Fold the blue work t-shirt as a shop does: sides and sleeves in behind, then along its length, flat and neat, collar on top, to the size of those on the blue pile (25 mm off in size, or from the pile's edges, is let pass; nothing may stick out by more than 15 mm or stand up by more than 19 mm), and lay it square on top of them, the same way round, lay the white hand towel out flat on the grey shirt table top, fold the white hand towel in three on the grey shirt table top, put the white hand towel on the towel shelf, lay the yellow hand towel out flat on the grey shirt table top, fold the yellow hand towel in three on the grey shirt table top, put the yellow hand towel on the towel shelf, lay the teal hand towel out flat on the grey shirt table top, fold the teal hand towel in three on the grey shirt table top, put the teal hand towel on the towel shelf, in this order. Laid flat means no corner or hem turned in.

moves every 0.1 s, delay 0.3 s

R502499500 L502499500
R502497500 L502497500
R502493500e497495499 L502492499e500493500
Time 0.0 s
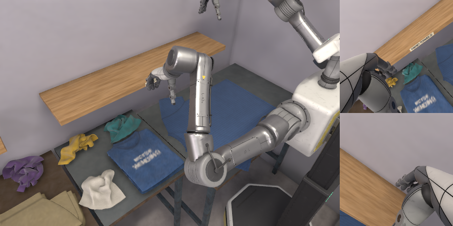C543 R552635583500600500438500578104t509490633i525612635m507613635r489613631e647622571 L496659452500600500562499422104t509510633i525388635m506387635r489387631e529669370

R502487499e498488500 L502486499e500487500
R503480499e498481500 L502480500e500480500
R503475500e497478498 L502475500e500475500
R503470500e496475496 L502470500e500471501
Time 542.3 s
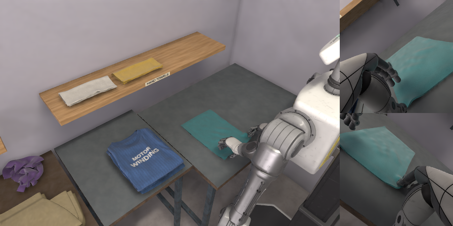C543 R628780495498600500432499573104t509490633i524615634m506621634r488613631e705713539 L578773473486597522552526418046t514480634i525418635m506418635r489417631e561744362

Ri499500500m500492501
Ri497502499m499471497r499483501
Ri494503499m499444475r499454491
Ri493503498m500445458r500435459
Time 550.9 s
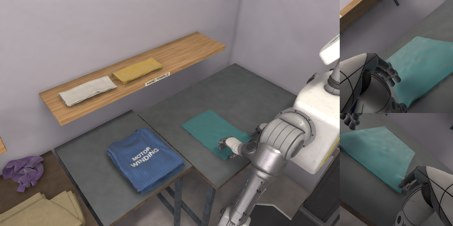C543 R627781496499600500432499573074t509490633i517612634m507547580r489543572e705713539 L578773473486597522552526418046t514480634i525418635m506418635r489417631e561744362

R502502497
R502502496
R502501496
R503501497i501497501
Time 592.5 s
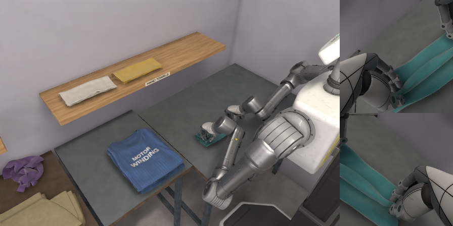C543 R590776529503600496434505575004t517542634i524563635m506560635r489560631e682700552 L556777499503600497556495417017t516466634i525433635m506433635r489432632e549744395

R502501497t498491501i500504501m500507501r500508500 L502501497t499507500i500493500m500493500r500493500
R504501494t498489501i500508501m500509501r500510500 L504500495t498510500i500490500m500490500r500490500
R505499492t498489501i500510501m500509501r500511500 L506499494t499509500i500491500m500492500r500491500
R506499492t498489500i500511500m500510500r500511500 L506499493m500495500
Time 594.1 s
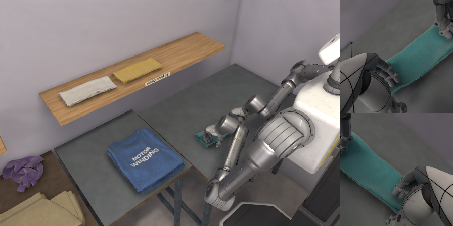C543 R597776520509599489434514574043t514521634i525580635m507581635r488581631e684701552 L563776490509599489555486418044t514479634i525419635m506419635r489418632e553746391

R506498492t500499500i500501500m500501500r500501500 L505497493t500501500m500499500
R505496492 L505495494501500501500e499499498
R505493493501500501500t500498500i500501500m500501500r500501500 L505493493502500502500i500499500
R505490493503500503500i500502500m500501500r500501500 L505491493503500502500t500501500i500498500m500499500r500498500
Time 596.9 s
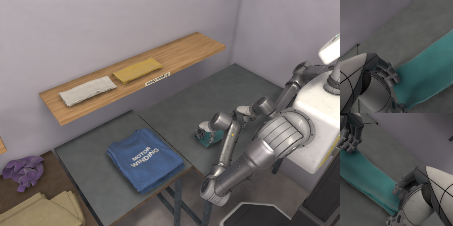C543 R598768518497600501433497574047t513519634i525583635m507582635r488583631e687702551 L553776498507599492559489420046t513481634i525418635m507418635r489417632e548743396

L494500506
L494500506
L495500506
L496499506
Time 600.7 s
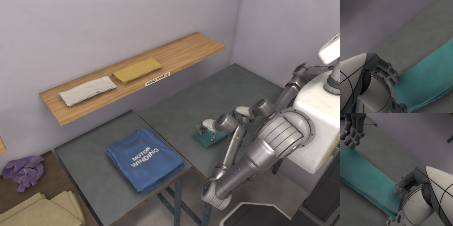C543 R597771520494600506434491575047t513519634i525583635m507582635r488583631e687705549 L557771498497600506556507417046t513481634i525418635m507418635r489417632e550745390

R497512502504500504500e498507496 L504512497505503503500
R499513500 L502512498504502502500
R500513499501500501500 L502513498e500500494
R500512499 L501513498e499499496
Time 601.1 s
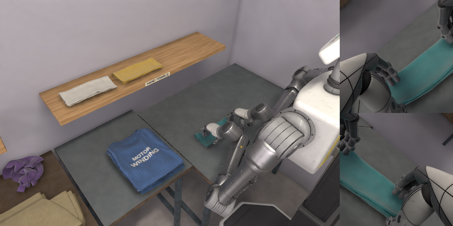C543 R594775522488599512436483575047t513519634i525583635m507582635r488583631e687709547 L560775497491599514550517415047t513481634i525417635m507417635r489417632e552745384

R501509499 L500510499
R501506499t500501500i500498500m500498500r500499500 L499507499t500499500i500501500m500502500r500502500
R500502500501500501500t500504500i500497500m500499500r500495500 L500503500501500501500t500497500m500501500r500504500
Rt500501500i500499500r500499500 L499502501502500501500t501492499i500503500m500502500r500506500
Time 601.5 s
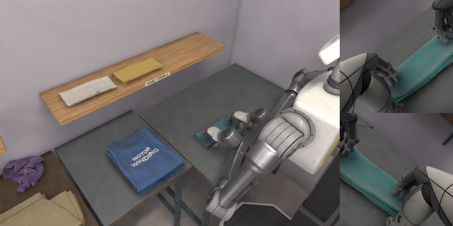C543 R594781522487598514436481574047t513519634i525583635m507582635r488583631e687711545 L560781497490598517549519415047t513481634i525417635m507417635r489417632e552745382

R500500501501500501500i500499500r500498500 L499502502502500501500t501484497i500507499m500504499
R499500501502500501500t500506499i500496499m500498499r500496500 L498501502502500501500t501484497i500508499m500505499
R499499501502500502500t500501500i500498500m500499500r500499500 L499500501502500501500t501484496i499510498m500506499r500503500
R499499500502500502500t500503500i500496500m500496500r500497500 L500500500502500501500t500486496i499510498m500507499r500504500
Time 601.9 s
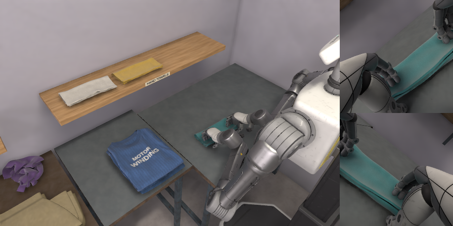C543 R594782522486598515436480574044t514521634i525581636m507581635r488580631e687711545 L560782497490598518549521415040t514476634i525419635m507419635r489422632e553745382

R500499500502500502500t500502501 L500500500502500501500t500489497i499509499m500506499r500504500
Ri500495500m500496500r500496500 L500500500502500501500t499493498i500506499m500506499r500504500
R499500500502500502500t501504500m500496500 L500500500503500502500t499497500r500504500
R499500500502500502500t501505500i500496500m500496500r500496500 L499501500503500502500t499497500i500505499m500504500r500504500
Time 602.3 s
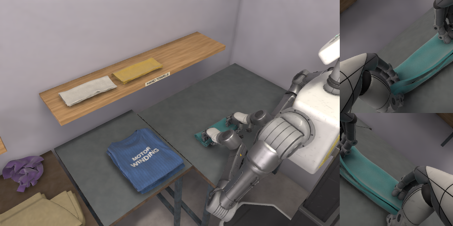C543 R594781523484597517436476574037t514524634i525577635m507578635r489577631e688712544 L559782498488597520549524416012t518457629i524431633m507427634r489426632e553746381

R499500500502500502500m500496500 L499501500503500501500t499497500r500504500
R499500500503500502500t500505499i500497499m500499500r500496500 L499500501503500501500t499495499i500506499m500504500
R499500500503500503500t501513496i499492498m500496499r500495500 L499500501503500502500t499494498i500506499m500504499r500503499
R499499500503500503500t502521493i499488497m500494498 L499500501503500503500t500492498i499507499m500505499r500503499
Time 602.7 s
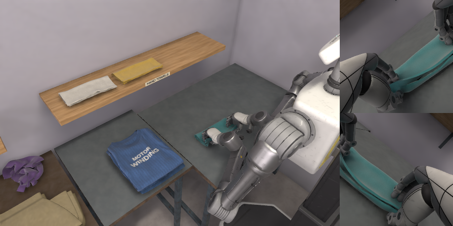C543 R593781524482596519437473573028t515529634i525572635m507574635r489572631e688713543 L559782499486596524548528417008t518456630i524433634m507430634r489430632e554746380

R499500500504500503500t501518494i499490497 L499500501504500503500t500490497i499508498
R499500500504500503500t500511497i499493498m500496499r500498500e498502498 L499500501505500502500t500490496i499509497m500505498r500502500
R500501500504500504500t500509497i499492498m500496499e498502498 L498501500505500503500t500489496i499510497m500506498r500503500
R500500501505500504500t500509497r500498500 L498500500506499503500t500489496
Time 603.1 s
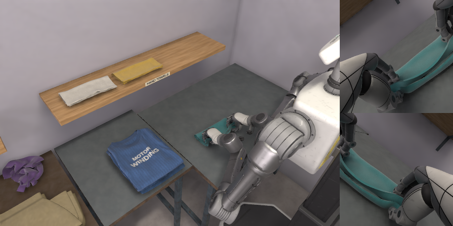C543 R592781524478595523438468572008t518543630i525565634m507569634r489567631e688715542 L559782499483595528547533418006t518455631i524434634m507432635r489434631e555746379

R500501500506500505500t500510497i499490497m499495499r500498500 L499500500507499504500t500490496
R500500500506500505500t500510497r500498500 L500500500507500504500t500489496m499506498
R500500500504500504500t500511496m500495499r500498500 Lt500489496
Rt500511496i498489497m500494498r500498500 Lt500489496
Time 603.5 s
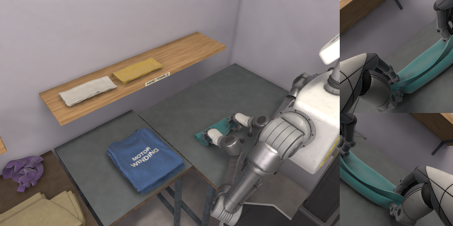C543 R592781525473592530440460569006t518545630i525565634m507568634r489565631e688716541 L558781500480591535546541421004t518454631i524434635m507433635r489437631e558746376

Rt500511496r500498500 Lt500489496i499511497m500507498r500501500
Rt500511496 Lt500489496
Rt500512495i499488496m500494498r500498500 Lt500489495i499512496
Rt500512495 Lt500488495m500507497r500501500
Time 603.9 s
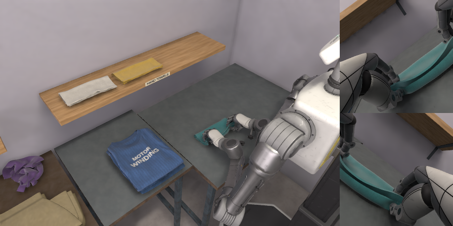C543 R592781525469589534442454567005t518545631i524564635m506567635r489563632e688717540 L558781500477589540545546423004t518454631i524434635m506433635r489437631e559747375

Rt500513495 Lt500488495
Rt500513495 Lt500488495
R500497500t500513495 L499496499t500488495
R500492501t501513495i498488496m500494498 L499492499t500488495
R499485502t501513495 L499486501t500488495e493499503
R498481503t501514495r500499500 L498483502t500487495e492498505
R498486502t501514495m499494498r500498500 L499487502t500487495
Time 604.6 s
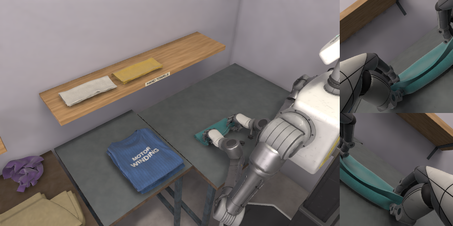C543 R592781525469589534442454567005t518544631i525564635m507566635r489562632e689717540 L558780500477589540545546423004t518454631i524434635m506434635r489438631e558747375

Rt501514495i498487496 Lt500487495i499512496
Rt501514494m500493497 Lt500488495
Rt501515494 Lt500487495r500501500
R500499499t501515494i499487495m500493497r500499499 L500499499501500501500t500487495
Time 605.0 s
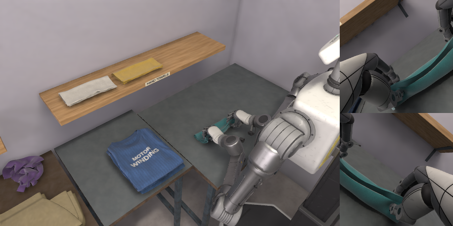C543 R591775526469589534442454567005t518544632i525564635m506566635r489560632e689714542 L557776501477589539545546423004t518454631i524434635m506434635r489438631e556746377

R500497499t501515494 L500497499t500487495
R499495500t501516494 L499494500t500487495m500507497
R498491502501500501500t501516494i498487495r500499500 L499490501501500501500t500487495
R496486503502499501500t501516494e497493506 L498486501502500501500t500487495
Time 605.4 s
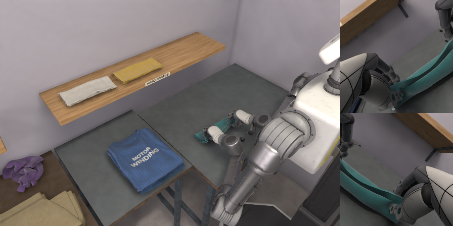C543 R591775526469589534442454567004t518544632i525563636m506566635r489559631e689714542 L557775501476589540545546423004t518454631i524434635m506434635r489439631e557746376

R496481504502498502500t501516494m500492497e497490508 L497482502502500501500t500487495
R495477506503498502500t501516494e498488509 L495478503503500502500t500487495
R493472507503498503500t501516494i498486495e499487509 L495473505503499502500t500487495m500508497
R492469509503498503500t501516494r500499500e498485510 L495468507504499502500t500487495
